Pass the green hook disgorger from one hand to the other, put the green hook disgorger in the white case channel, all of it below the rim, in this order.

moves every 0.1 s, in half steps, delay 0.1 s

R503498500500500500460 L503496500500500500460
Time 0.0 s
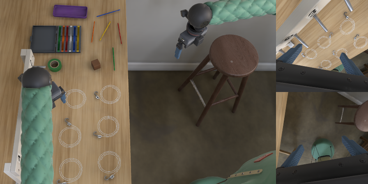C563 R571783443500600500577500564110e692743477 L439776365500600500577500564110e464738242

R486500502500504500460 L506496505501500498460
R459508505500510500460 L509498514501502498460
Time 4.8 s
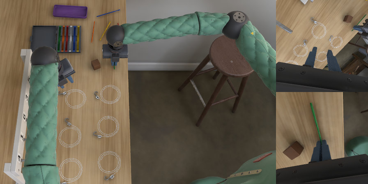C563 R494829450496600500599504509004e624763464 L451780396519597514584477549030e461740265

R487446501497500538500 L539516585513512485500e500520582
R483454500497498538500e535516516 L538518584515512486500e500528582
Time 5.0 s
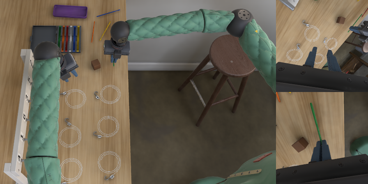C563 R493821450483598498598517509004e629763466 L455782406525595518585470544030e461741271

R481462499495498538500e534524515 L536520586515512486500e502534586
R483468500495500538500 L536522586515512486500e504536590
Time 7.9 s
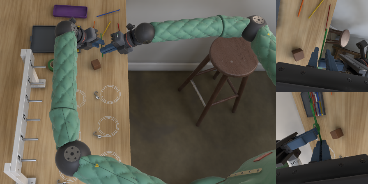C563 R480805451417555491555583506004e651782474 L479804460557576531578438508020e468763317

hold
hold
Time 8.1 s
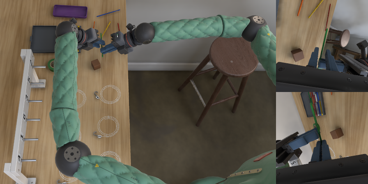C563 R480805451417555491555583506004e651782474 L480805460557576531578438508020e468764317

L503496500500500500480
hold
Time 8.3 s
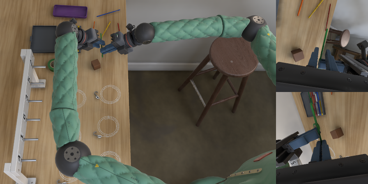C563 R480805451417555491555583506004e651782474 L480805460557576531578438508020e468764317

hold
hold
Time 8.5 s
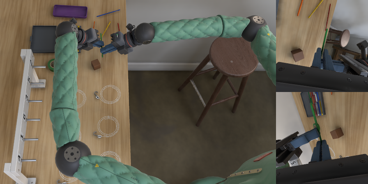C563 R480805451417555491555583506004e651782474 L480805460557576531578438508008e468764317

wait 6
L504496498
hold
hold
hold
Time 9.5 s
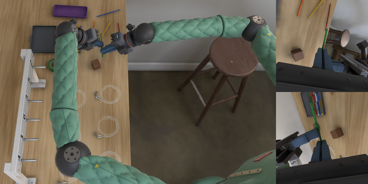C563 R480805451417555491555583506004e651782474 L480805460557576531578438508004e468764317

R503498500500500500516
hold
hold
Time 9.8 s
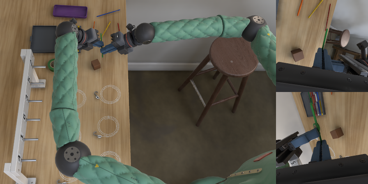C563 R480805451417555491555583506004e651782474 L480805460557576531578438508004e468764317

hold
R516488502500500500515
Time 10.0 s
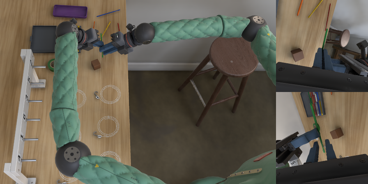C563 R480805451417555491555583506020e651782474 L480805460557576531578438508004e468764317

R538474503
R556466504 L495496504499502504500
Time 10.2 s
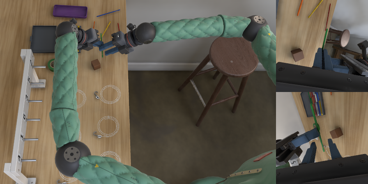C563 R482804451417555491555583506035e652782474 L480805460557576531578438508004e468764317

R560472502e546492511 L479498512499502514500
R548482503 L459504522499502522500e523486549
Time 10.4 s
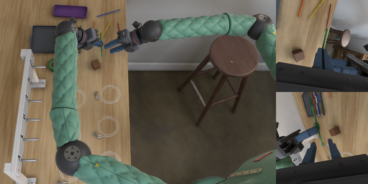C563 R489800452417555492555583506035e658781476 L479805460556577530580440507004e468763317

R524490500 L442512529498502530500e530480564
R506496499 L432516535497502535500e536482573
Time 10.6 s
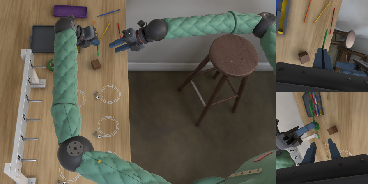C563 R492799452417555492555583506035e663779477 L475805462551581529583445507004e470761320

L431522537497502538500e539488573
L430522535498500536500
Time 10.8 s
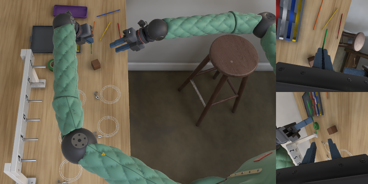C563 R493799452417555491555583506035e663779477 L466808467539588528591458507004e472758326

L431526534497500538500
L431532534497502538500
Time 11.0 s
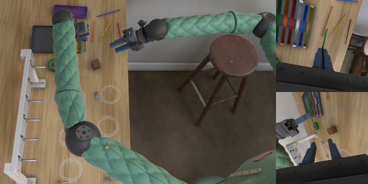C563 R493799452417555491555583506035e663779477 L458811471527592527595470507004e475756331

L434538533497502538500
L439538530498502533500e549520575
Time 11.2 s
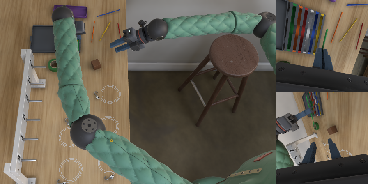C563 R493799452417555491555583506035e663779477 L451815475515595525598483506004e479756337

L450532525498502526500
L468518514499500519500
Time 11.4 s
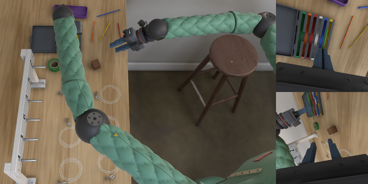C563 R493799452417555491555583506035e663779477 L444819478505597524600494505004e482757342

L488508503500500510500
hold
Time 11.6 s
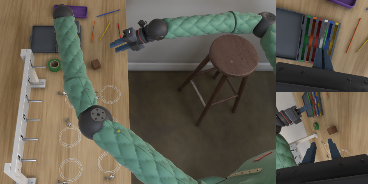C563 R493799452417555491555583506035e663779477 L441821480499597524600499505004e484757346

hold
hold
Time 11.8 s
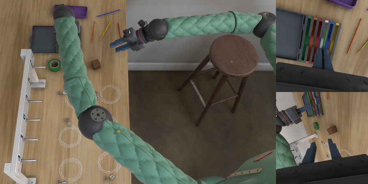C563 R493799452417555491555583506035e663779477 L441821480499597524600500505004e484757346

L499506504
L499512512500498500500
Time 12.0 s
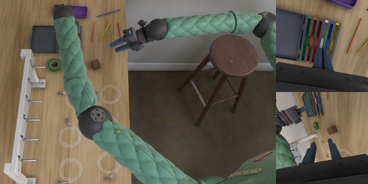C563 R493799452417555491555583506035e663779477 L441821480499597524600500505004e484757346

L501520518
L500522517
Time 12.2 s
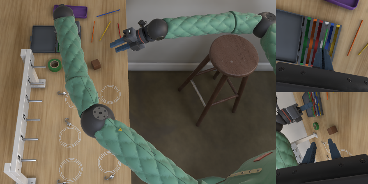C563 R493799452417555491555583506035e663779477 L441824482499597524600500506004e486759348

L500522510
R502496497 L499520502
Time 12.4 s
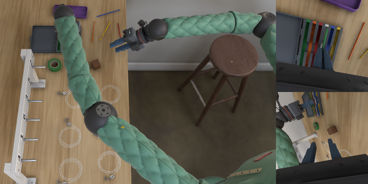C563 R493799452417555491555583506035e663779477 L441826484499597524600500506004e488761352

L501512496
L502506497
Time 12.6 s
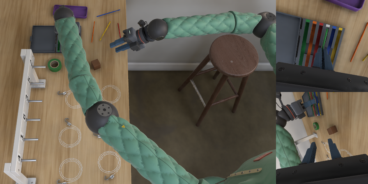C563 R493799452417555491555583506035e663779477 L440829484499597524600500506004e489763353

L502500497
hold
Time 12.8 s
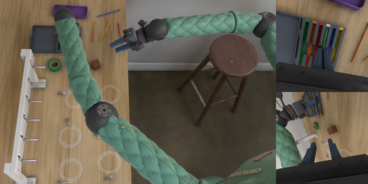C563 R493799452417555491555583506035e663779477 L440830484499597524600500506004e489764353

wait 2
L502496497500500500510
hold
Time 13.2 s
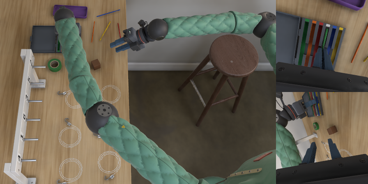C563 R493799452417555491555583506035e663779477 L440830485499597524600500506004e489764353

hold
hold
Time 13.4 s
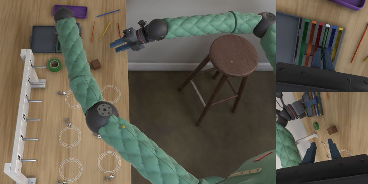C563 R493799452417555491555583506035e663779477 L440830485499597524600500506008e489764353

L502484494
L502462494
